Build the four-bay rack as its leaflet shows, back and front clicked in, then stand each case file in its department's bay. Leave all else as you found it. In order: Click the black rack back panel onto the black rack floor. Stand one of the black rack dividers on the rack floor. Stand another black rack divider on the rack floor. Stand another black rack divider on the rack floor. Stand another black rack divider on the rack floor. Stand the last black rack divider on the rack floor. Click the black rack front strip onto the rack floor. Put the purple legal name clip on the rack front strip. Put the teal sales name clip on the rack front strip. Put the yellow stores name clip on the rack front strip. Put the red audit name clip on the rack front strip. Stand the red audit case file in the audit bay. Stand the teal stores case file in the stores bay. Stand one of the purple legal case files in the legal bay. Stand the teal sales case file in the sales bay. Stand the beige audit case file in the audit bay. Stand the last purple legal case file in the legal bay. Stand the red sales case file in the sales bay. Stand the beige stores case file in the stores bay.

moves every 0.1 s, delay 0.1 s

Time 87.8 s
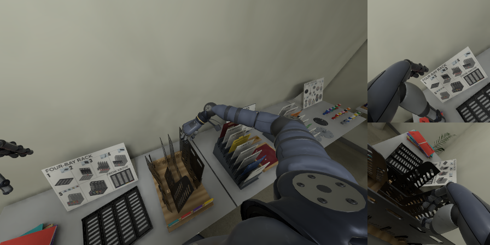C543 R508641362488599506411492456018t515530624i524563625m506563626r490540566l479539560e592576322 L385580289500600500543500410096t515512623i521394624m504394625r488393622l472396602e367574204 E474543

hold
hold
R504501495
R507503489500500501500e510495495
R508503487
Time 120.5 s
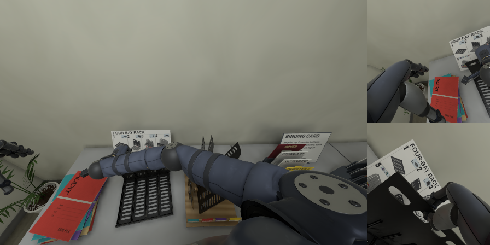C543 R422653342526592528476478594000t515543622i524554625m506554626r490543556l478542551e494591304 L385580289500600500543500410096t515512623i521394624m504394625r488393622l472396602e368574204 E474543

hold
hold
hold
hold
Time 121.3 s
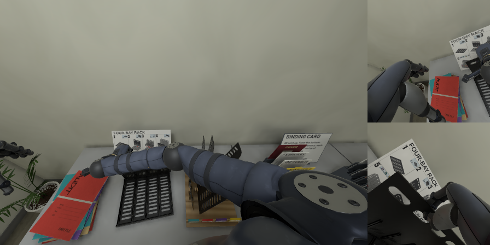C543 R423653343527592528477478595000t515543622i524554625m506554626r490543556l478542551e495591305 L385581288500600500543500410096t515512623i521394624m504394625r488393622l472396602e367574204 E474543

R506499502 L496500493500499500500 B500500514
R508499505500502500500 L497500493500498500500 B500500516
R511499507500503500500 L498500494 B500500518
R514499508500503499500 L498500496500499500500 B500500519
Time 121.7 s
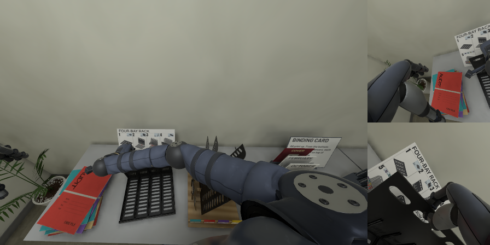C543 R426653345527592527479478595000t515543622i524554625m506554626r490543556l478542551e498592307 L384581286500600500545500411096t515512623i521394624m504394625r488393622l472396602e367573201 E474543

R516499509500503499500 L499500496 B500500521
R517499510500504500500 L499499497 B500500522
R518499510500504500500 L499499497500499500500 B500500523
R519499510500504500500 B500500522
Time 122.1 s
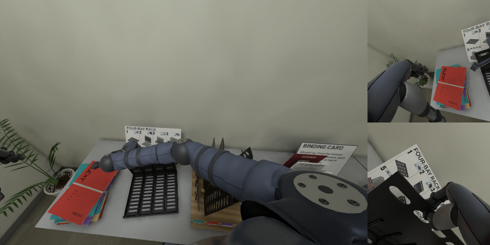C543 R433653349528592526484478596000t515543622i524554625m506553626r490543556l478542551e502593311 L383580285500600500546500411096t515512623i521394624m504394625r488393622l472396602e367571198 E474543

R520499510500504499500e514499512 L500500499 B500500522
R521499510500504499500e514499512 B500500521
R521499510500504500500e515500510 B500500520
R520499509500504500500e515501509 L502500501500501500500 B500500518
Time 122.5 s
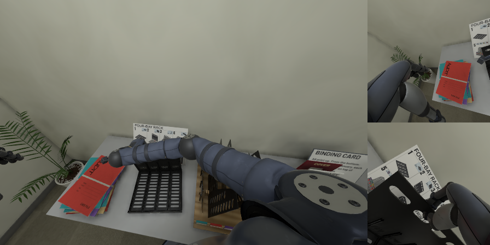C543 R442653353530592524490478597000t515543622i524554625m506553626r490543556l478542551e509593316 L383580284500600500546500411096t515512623i521394624m504394625r488393622l472396602e367571198 E474543

R519499508500504500500e513501508 L502500502 B500500516
R517499507500504500500e512500507 L502500503 B500500514
R515499507499503499500 L502499504500501500500 B500500512
R513499505499503499500 L503500505 B500500509
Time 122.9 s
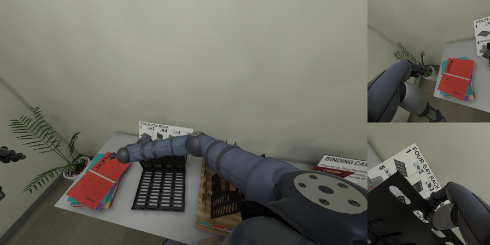C543 R450653357531592522496478597000t515543622i524554625m506554626r490543556l478542551e515593319 L383580286500600500545500411096t515512623i521394624m504394625r488393622l472396602e367572199 E474543

R512499504 L504500505500501500500 B500500505
R510500503500502500500 L504500505500501500500 B500500502
R508499503 L504499505500501501500
R505499502500501499500 L503500504500501500500
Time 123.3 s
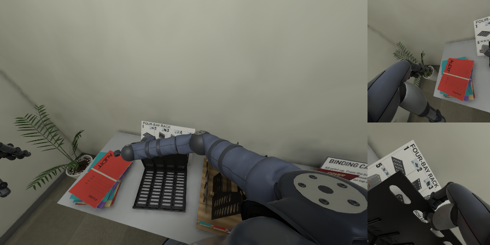C543 R455653359532592521499478598000t515543622i524554625m506554626r490543556l478542551e518594321 L385580288500600500544500410096t515512623i521394624m504394625r488393622l472396602e367573202 E474543

R503499501 L502500503500501500500
R502499500
hold
hold
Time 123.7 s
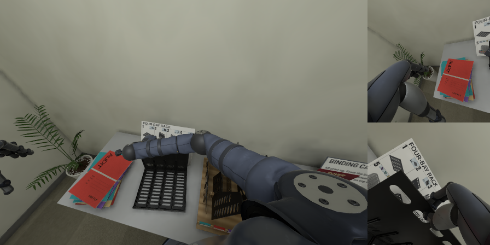C543 R456653359533592521499478598000t515543622i524554625m506554626r490543556l478542551e520594321 L385580289500600500543500410096t515512623i521394624m504394625r488393622l472396602e367574204 E474543

hold
R499500499500500499500
R496500498501500498500
R495501497
R496502497501500498500
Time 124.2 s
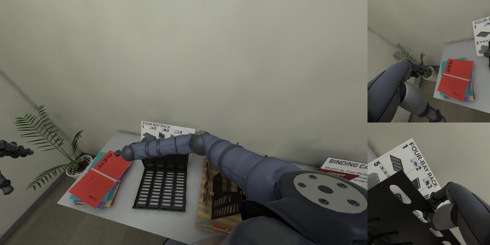C543 R455653359534592521499478597000t515543622i524554625m506554626r490543556l478542551e518594321 L385580289500600500543500410096t515512623i521394624m504394625r488393622l472396602e367574204 E474543

R498504498
R499505499
R500505499
R500508499
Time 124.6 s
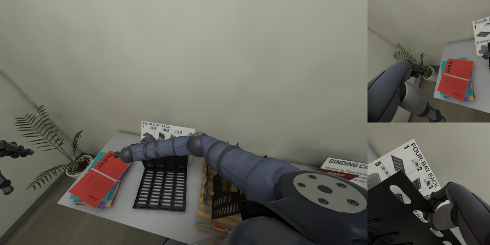C543 R454654359535591522499477597000t515543622i524554625m506554626r490543556l478542551e516594320 L385580289500600500543500410096t515512623i521394624m504394625r488393622l472396602e367574204 E474543

R500510499
R501512499
R502514500
R502516500
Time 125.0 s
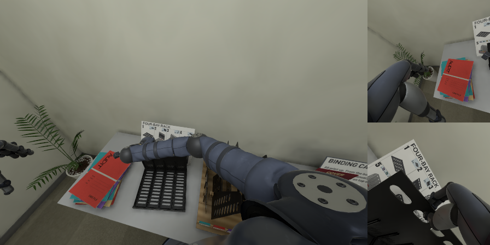C543 R454655359535591523499476597000t514543622i524554625m506554626r490543556l478542551e515595320 L385580289500600500543500410096t515512623i521394624m504394625r488393622l472396602e367574205 E474543

R502516500
hold
R501516500
hold
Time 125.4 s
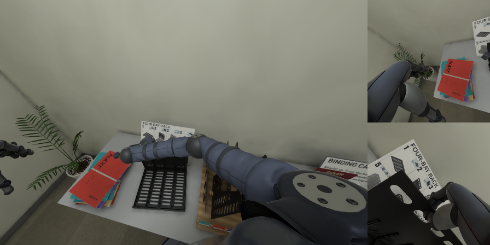C543 R453655360534591524499475597000t514543622i523554625m506554626r490543556l478542551e514595320 L385580289500600500543500410096t515512623i521394624m504394625r488393622l472396602e367574205 E474543

R499501503500500499500
hold
hold
R500502500499500500500
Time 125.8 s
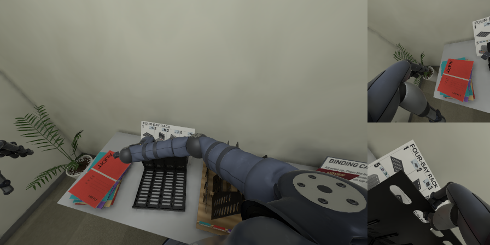C543 R454655359535591524499475597000t514543622i524554625m506554626r490543556l478542551e515595318 L385580289500600500543500410096t515512623i521394624m504394625r488393622l472396602e367574204 E474543

hold
R500503499
hold
hold
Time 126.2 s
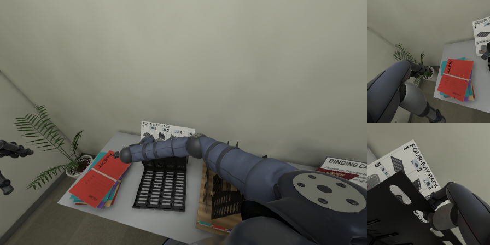C543 R453655359535591523499475597000t514543622i524554625m506554626r490543556l478542551e515595319 L385580289500600500543500410096t515512623i521394624m504394625r488393622l472396602e367574205 E474543

hold
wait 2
R499500501
hold
R500500501
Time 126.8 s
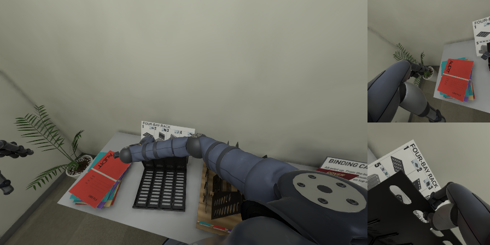C543 R453655359535591523499475597000t514543622i524554625m506554626r490543556l478542551e515595319 L385580289500600500543500410096t515512623i521394624m504394625r488393622l472396602e367574204 E474543

hold
hold
R500499500
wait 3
R500500500t504528485i496485493m499483490
R500500500500500500500t501509497i499495499m500495498
Rt500499500i501501500m500501500
Rt501498500i501502500m501502500
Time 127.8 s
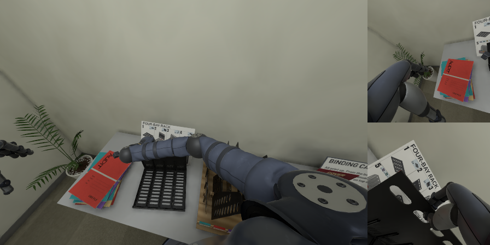C543 R453655359535591523499476597000t514543623i522555625m505554626r490543556l478542551e515595319 L385580289500600500543500410096t515512623i521394624m504394625r488393622l472396602e367574204 E474543

Rt500497499i500503499m500503499
Rt500496499i500504499m500505499
Rt500492501i501506500m500507499r500500503l500500503
Rm500505500r500499504l501498505
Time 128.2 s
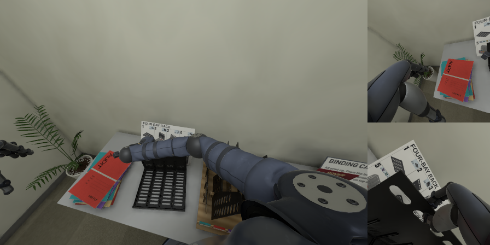C543 R453655359535591523499476597004t514539622i523558625m506558626r490543556l478542551e515595319 L385580289500600500543500410096t515512623i521394624m504394625r488393622l472396602e367574204 E474543

Rt501495502m500502500r500496505l501497505
R501502500r500498505l501498504
R501504500r500500504l500500503
Rt500499500r500501503l500500503
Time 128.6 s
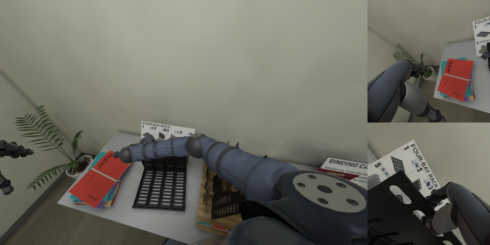C543 R453655359535591523499476597015t515532624i524562625m506563625r490540562l479539556e515595319 L385580289500600500543500410096t515512623i521394624m504394625r488393622l472396602e367574204 E474543

R500498500r500500502
R500486500r500500502
R501475500r500499501
R501469500r500500501
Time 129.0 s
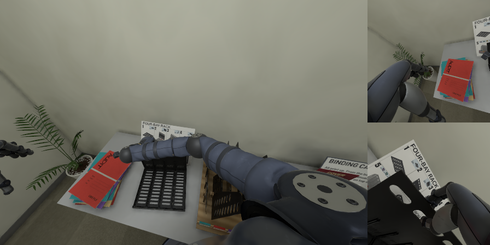C543 R454653359535591523499476597016t515531624i524562625m506563625r490541565l478539559e515594319 L385580289500600500543500410096t515512623i521394624m504394625r488393622l472396602e367574204 E474543

R501468499500497500500t500498500i500502500m500502500
R504474496500491500500
R507480492500484500500e527489517
R510483488500478500500e536487519 L501500500
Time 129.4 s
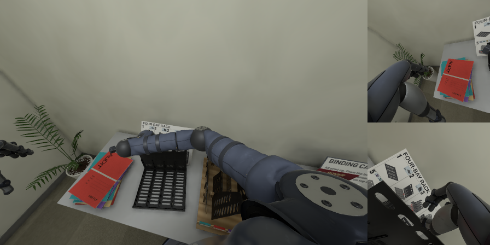C543 R454640358533591526493475597019t515530624i524564625m506564625r490540566l478539559e520590324 L385580289500600500543500410096t515512623i521394624m504394625r488393622l472396602e367574204 E474543

R512483486500473500500
R513483486500472500500
R513482486499472500500
R512483487499472500500
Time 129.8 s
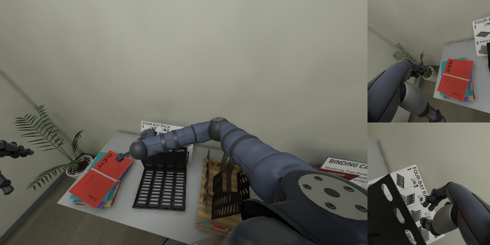C543 R458633353521591537458475587020t515529624i524564625m506564625r490541566l478539559e537584331 L385580289500600500543500410096t515512623i521394624m504394625r488393622l472396602e367574204 E474543

R512484487500473500500e543480508
R512484487500473500500
R512483487499473500500
R513483487499472500500
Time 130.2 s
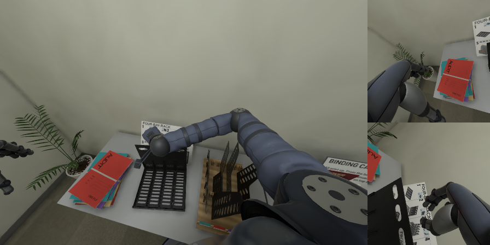C543 R463625347505591542426475562020t515529624i524564625m506564625r490541566l479539559e557576335 L385580289500600500543500410096t515512623i521394624m504394625r488393622l472396602e367574204 E474543

R514482488499471500500
R517484488498471500500e544471493
R523488489496473500500e544469489
R538498493491480498500e549469483
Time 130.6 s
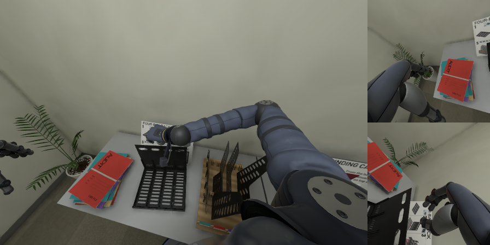C543 R469618341487591539406476525020t515529624i524564625m506564625r490541566l479539559e576566333 L385580289500600500543500410096t515512623i521394624m504394625r488393622l472396602e367574204 E474543

R552509497487489496500
R557517501485497495500
R556521504484502494500
R554522505485504494500
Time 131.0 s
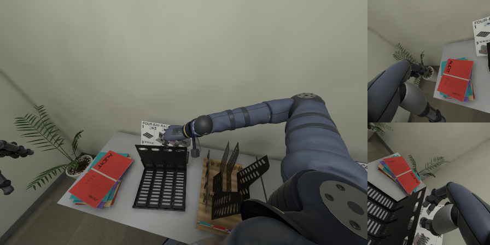C543 R489621338486597521402483510020t515529624i524564625m506564625r490541566l479539559e596556324 L385580289500600500543500410096t515512623i521394624m504394625r488393622l472396602e367574204 E474543

R552522505485504494500
R553523504485504493500
R554524504485504494500
R551523503486504495500
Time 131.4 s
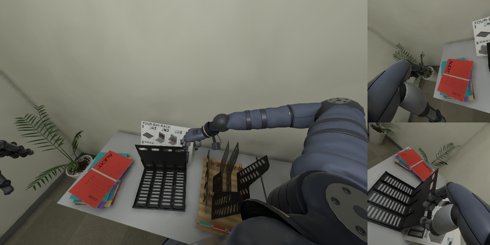C543 R513630339495600500402495518020t515529624i524564625m506564625r490541566l479539559e609554313 L385580289500600500543500410096t515512623i521394624m504394625r488393622l472396602e367574204 E474543

R543522502488503496500
R528522501492502497500
R514521501496501498500
R504512501
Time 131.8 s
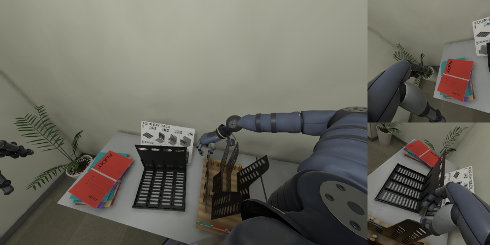C543 R531640339500598482403504523020t515529624i524564625m506564625r490541566l479539559e614556307 L385580289500600500543500410096t515512623i521394624m504394625r488393622l472396602e367574204 E474543

R500504501
R500500500
hold
hold
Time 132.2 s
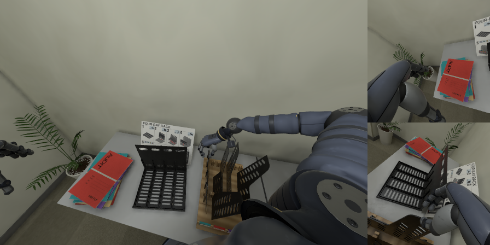C543 R532644339501598481403505523020t515529624i524564625m506564625r490541566l479539559e614557307 L385580289500600500543500410096t515512623i521394624m504394625r488393622l472396602e367574204 E474543

R499498500500501500500
R495487499500505500500
R490473497500509500500
R485458495500514500500
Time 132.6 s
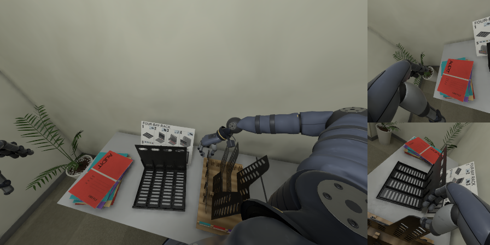C543 R531641339500598481404505526020t515529624i524564625m506564625r490541566l479539559e614556306 L385580289500600500543500410096t515512623i521394624m504394625r488393622l472396602e367574204 E474543

R482448493500517500500
R480443493500519500500
R479442494499520500500
R479444495499520500500
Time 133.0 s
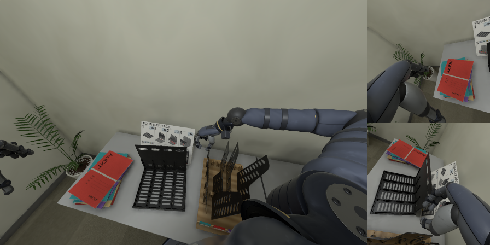C543 R524620337495598482413505548020t515529624i524564625m506564625r490541566l479539559e618554302 L385580289500600500543500410096t515512623i521394624m504394625r488393622l472396602e367574204 E474543

R480445495499519500500e493487510 Le500501500
R480444494500519500500e488482515
R479442493500520500500e482477520
R479444493499520500500
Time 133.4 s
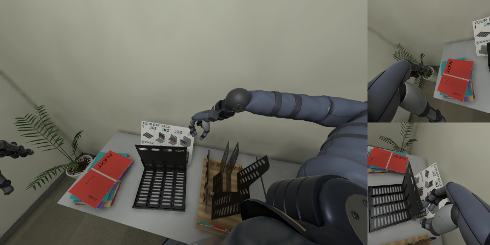C543 R515595334490598485431504572020t515529624i524564625m506564625r490541566l479539559e615548305 L385580289500600500543500410096t515512623i521394624m504394625r488393622l472396602e367574204 E474543

R481448494499518500500
R485458495499514500500
R489470497500510500500
R495485498500505500500
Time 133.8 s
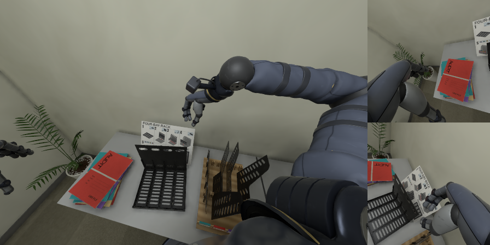C543 R507573332486598487452505588020t515529624i524564625m506564625r490541566l479539559e606537314 L385580289500600500543500410096t515512623i521394624m504394625r488393622l472396602e367574204 E474543

R499496499
R501500500
hold
hold
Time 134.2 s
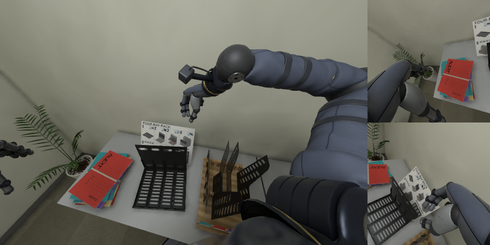C543 R505569331486598488456505590020t515529624i524564625m506564625r490541566l479539559e603534315 L385580289500600500543500410096t515512623i521394624m504394625r488393622l472396602e367574204 E474543

hold
R499500501
R499501501
hold
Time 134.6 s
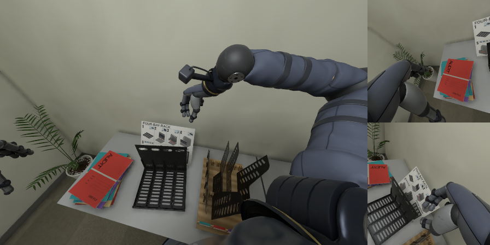C543 R505569332486598488456505590020t515529624i524564625m506564625r490541566l479539559e603534315 L385580289500600500543500410096t515512623i521394624m504394625r488393622l472396602e367574204 E474543

hold
hold
B500500498
B500500491
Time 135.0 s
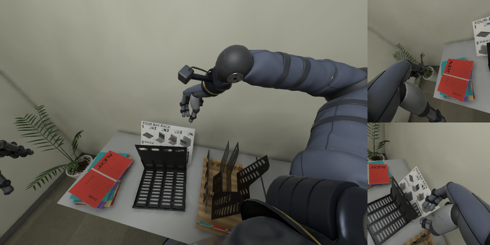C543 R505569332486598488456505590020t515529624i524564625m506564625r490541566l479539559e603534315 L385580289500600500543500410096t515512623i521394624m504394625r488393622l472396602e367574204 E474543

B500500480
R501499500500501500500 B500500470
L502500501 B500500461
R503500501 B500500452
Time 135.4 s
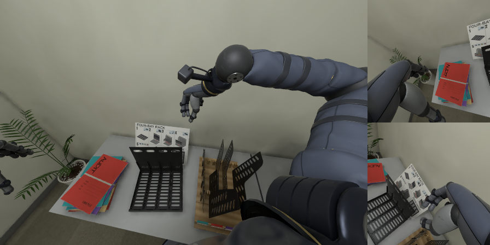C543 R505569332486598488457505590020t515529624i524564625m506564625r490541566l479539559e602534317 L385580289500600500543500410096t515512623i521394624m504394625r488393622l472396602e368574202 E474543

L502500501 B500500444
L501499501 B500500437
B500500431
B500500427
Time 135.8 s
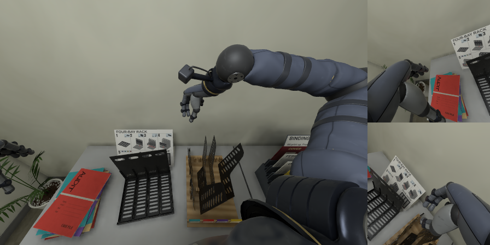C543 R505569332486598488457505590020t515529624i524564625m506564625r490541566l479539559e601534318 L385580289500600500543500410096t515512623i521394624m504394625r488393622l472396602e368574201 E474543

R501500499 L501500500 B500500424
B500500421
B500500420
B500500421
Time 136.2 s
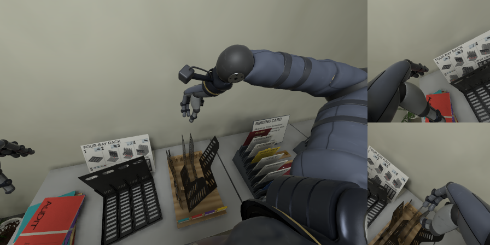C543 R505569332486598488457505590020t515529624i524564625m506564625r490541566l479539559e600534318 L385580289500600500543500410096t515512623i521394624m504394625r488393622l472396602e368574200 E474543

B500500423
B500500426
B500500431
B500500436
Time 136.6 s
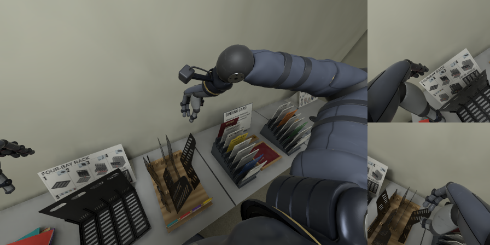C543 R505569332486598488457505590020t515529624i524564625m506564625r490541566l479539559e601534318 L385580289500600500543500410096t515512623i521394624m504394625r488393622l472396602e368574201 E474543

B500500443
B500500451
R499500500 L499500499 B500500460
B500500469
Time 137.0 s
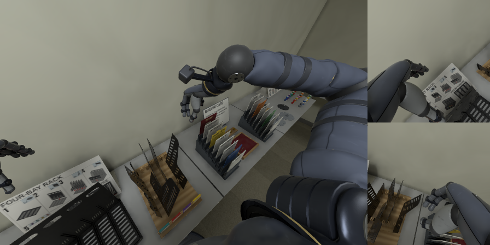C543 R505569332486598488457505590020t515529624i524564625m506564625r490541566l479539559e602534316 L385580289500600500543500410096t515512623i521394624m504394625r488393622l472396602e367574203 E474543

L499500498 B500500479
B500500489
R498500499 L499500499
hold
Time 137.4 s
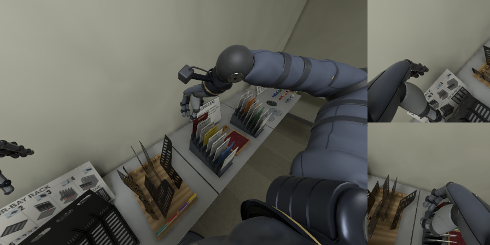C543 R505569332486598488457505590020t515529624i524564625m506564625r490541566l479539559e603534315 L385580289500600500543500410096t515512623i521394624m504394625r488393622l472396602e367574204 E474543

hold
hold
hold
R497509497500505498500
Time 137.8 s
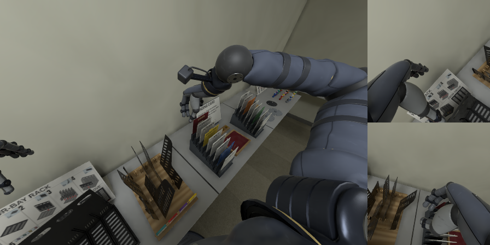C543 R505569332486598488457505590020t515529624i524564625m506564625r490541566l479539559e603534315 L385580289500600500543500410096t515512623i521394624m504394625r488393622l472396602e367574204 E474543

R493520493499511495500
R488531489498517492500
R484538486498522491500
R482543485499524490500e437485529
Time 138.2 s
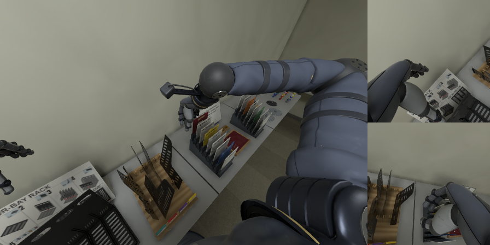C543 R501579328492599488476510597020t515529624i524564625m506564625r490541566l479539559e594531321 L385580289500600500543500410096t515512623i521394624m504394625r488393622l472396602e367574204 E474543

R482545485498525489500e429490527
R484543486497525489500e429500522
R485542486496524490500e435510517
R485542486495524492500e441518512
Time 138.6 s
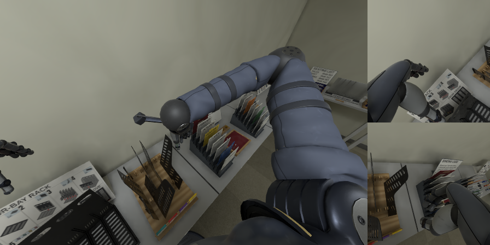C543 R495598322503599485514514598020t515529624i524564625m506564625r490541566l479539559e566528333 L385580289500600500543500410096t515512623i521394624m504394625r488393622l472396602e368574204 E474543

R485544486493525493500e448524508
R486545486492525492500
R485545486492524493500
R486545487493521494500
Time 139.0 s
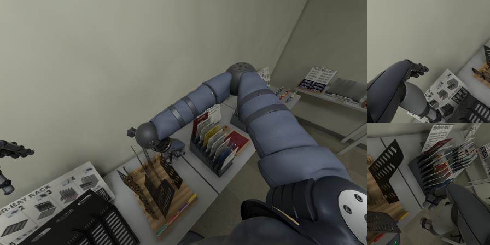C543 R488618315507596473551520583020t515529624i524564625m506564625r490541566l479539559e542538337 L385581289500600500543500410096t515512623i521394624m504394625r488393622l472396602e367574204 E474543

R488545489494517495500
R491542492496512497500
R494537494498507499500
R496531495500503500500
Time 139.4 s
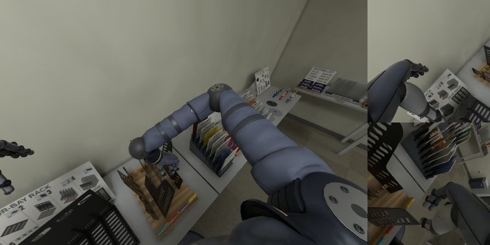C543 R483637310506593464570522568020t515529624i524564625m506564625r490541566l479539559e531554337 L385581289500600500543500410096t515512623i521394624m504394625r488393622l472396602e368574204 E474543

R497525497500501500500e492514497
R499514498e495507498
Re500501500
hold
